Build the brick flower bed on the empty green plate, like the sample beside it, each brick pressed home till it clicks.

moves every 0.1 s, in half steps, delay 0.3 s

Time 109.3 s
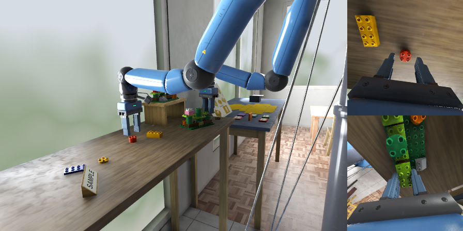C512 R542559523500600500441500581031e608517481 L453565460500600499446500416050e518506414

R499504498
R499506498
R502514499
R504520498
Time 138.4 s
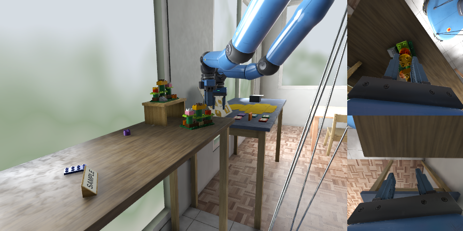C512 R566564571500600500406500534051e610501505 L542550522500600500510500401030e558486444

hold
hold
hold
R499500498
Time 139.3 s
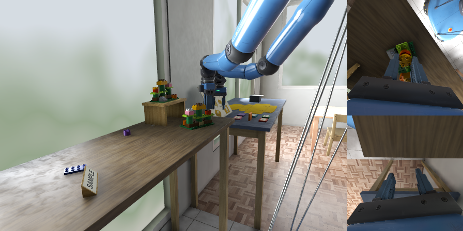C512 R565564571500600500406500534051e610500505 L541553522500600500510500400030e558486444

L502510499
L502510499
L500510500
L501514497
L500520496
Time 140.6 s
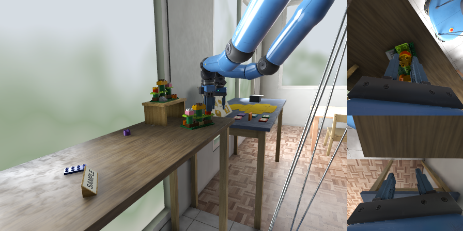C512 R566564571500600500406500534051e610500505 L542556522500600501510501401030e558486445

L500498500
hold
hold
hold
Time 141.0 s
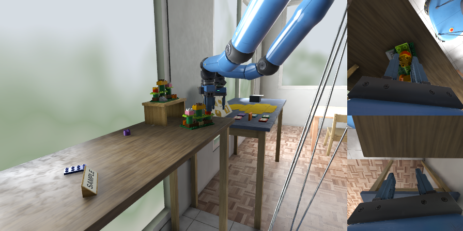C512 R566564571500600500406500534051e610501505 L542556522500600501510501401030e558486444

hold
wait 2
L502496499
L501478497
L501460493498500501527
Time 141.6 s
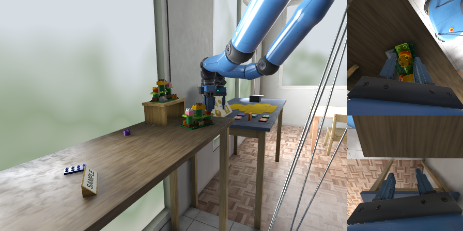C512 R566564571500600500406500534051e610500505 L542556522500600501510501401042e558486444

L504452475
L511452453
L514462426
L518476408
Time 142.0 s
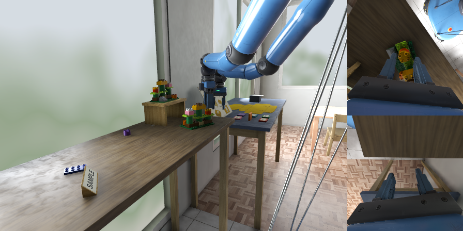C512 R566564571500600500406500534051e610500505 L542550521499600500510500401042e558488443

L518496401499500498500
L518514401
L517524406
L515526416
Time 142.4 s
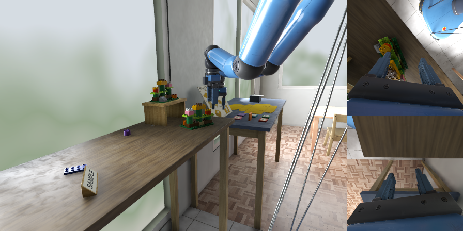C512 R566564571500600500406500534051e610500505 L545543504499600501510501401069e561501430

L513520436
L508514457
L504508477
hold
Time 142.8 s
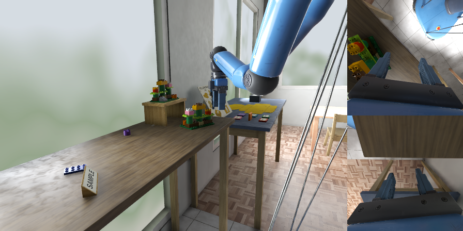C512 R566564571500600500406500534051e610500505 L549547485500600500510500401069e565512412

hold
hold
hold
L502498499
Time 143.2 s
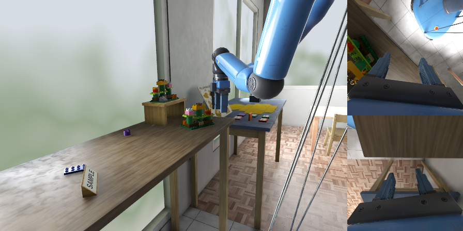C512 R566564571500600500406500534051e610500505 L549549481500600500510500401069e566514406

hold
hold
hold
hold
hold
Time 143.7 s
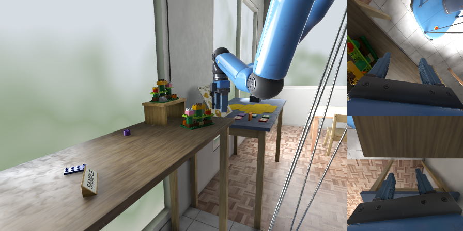C512 R566564571500600500406500534051e610500505 L550549481500600500510500401069e566514406

hold
hold
hold
hold
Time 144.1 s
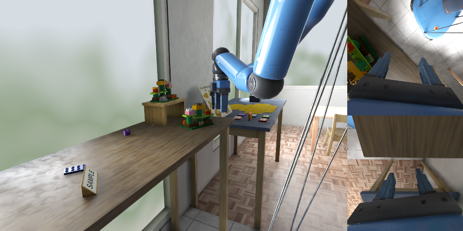C512 R566564571500600500406500534051e610500505 L550549481500600500510500401069e566514406

hold
hold
hold
hold
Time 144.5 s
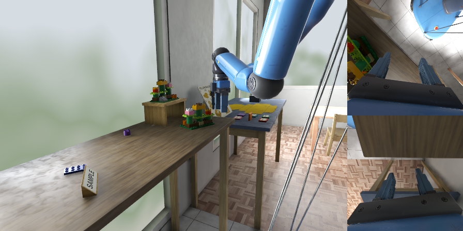C512 R566564571500600500406500534051e610500505 L550549481500600500510500401069e566514406

done
